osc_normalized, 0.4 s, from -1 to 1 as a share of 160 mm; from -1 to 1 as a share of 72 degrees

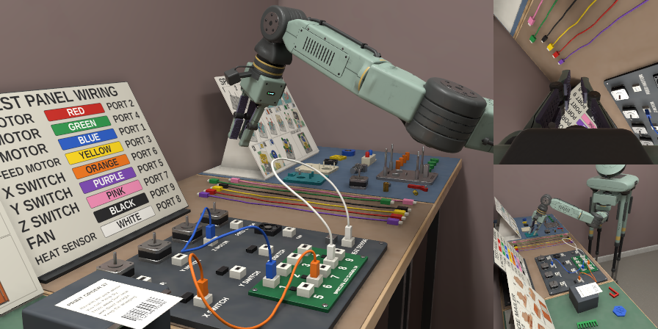R 810 -306 1012, 25 -33 -91, -19 91 -38, 18. Base. Camera 1065 800 1199, -23 -95 -22, -97 23 0

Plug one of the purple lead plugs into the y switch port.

[0.222, -0.356, -0.250, -0.004, -0.239, -0.326, 0.70, 0.000, 0.000, 0.000]
